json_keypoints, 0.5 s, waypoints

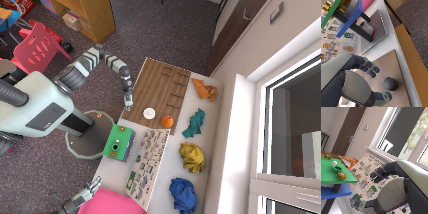R 481 -98 987, -14 64 -75, 49 71 51, 50, tips 13 8 105, 20 71 105, 5 71 105, -8 34 55. L 277 353 800, -1 -1 -100, -71 71 0, 41, tips 13 -13 104, 20 -66 105, 5 -66 105, -8 -34 55. Base. Camera 625 131 1829, -14 33 -93, 79 60 10
{"right": {"points": [497.8, -175.3, 1077.0, 463.5, -122.6, 969.0, 497.6, -73.5, 1004.5], "thumb": [12.9, 8.4, 104.8], "index": [20.2, 70.5, 105.5], "middle": [5.1, 70.6, 105.4], "ring": [-8.3, 34.0, 55.2]}, "left": {"points": [278.1, 353.8, 919.6, 255.5, 374.1, 799.6, 298.6, 331.1, 799.7], "thumb": [12.5, -12.6, 104.3], "index": [19.5, -66.4, 105.0], "middle": [5.4, -65.8, 105.5], "ring": [-8.1, -33.8, 55.3]}, "base": [0.0, 0.0, 0.000]}

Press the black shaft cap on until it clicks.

{"right": {"points": [497.9, -175.2, 1076.9, 463.6, -122.6, 968.9, 497.7, -73.5, 1004.4], "thumb": [12.5, 7.9, 104.8], "index": [20.2, 70.7, 105.5], "middle": [5.1, 70.8, 105.4], "ring": [-8.3, 33.8, 55.0]}, "left": {"points": [280.0, 350.3, 881.9, 257.5, 371.6, 762.1, 300.7, 328.5, 761.8], "thumb": [12.4, -12.4, 104.3], "index": [19.5, -66.5, 105.0], "middle": [5.3, -65.7, 105.4], "ring": [-8.2, -33.8, 55.4]}}
